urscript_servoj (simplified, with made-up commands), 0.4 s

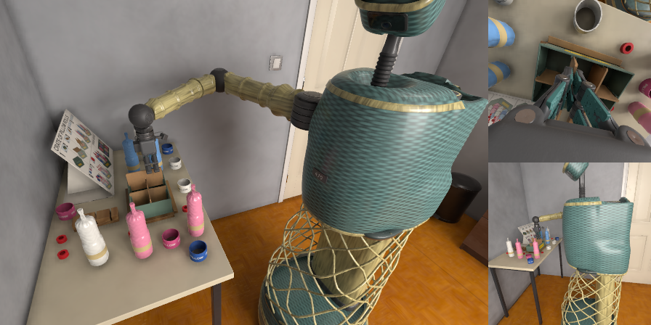R joints 92 79 84 112 90 87 -142, 621 -493 141, -2 0 -100, 9 100 0, 3. Torso joints 619. Base. Camera 743 433 737, -44 -72 -54, -87 49 5
servoj([1.6060, 1.3768, 1.4610, 1.9545, 1.5655, 1.5164, -2.4786])
rq_move(248)
set_torso([0.619])
set_base([0.000, 0.000, 0.0000])

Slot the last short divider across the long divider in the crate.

servoj([1.5724, 1.3789, 1.4208, 1.9581, 1.5201, 1.4347, -2.4735])
rq_move(255)
set_base([0.000, 0.000, 0.0003])
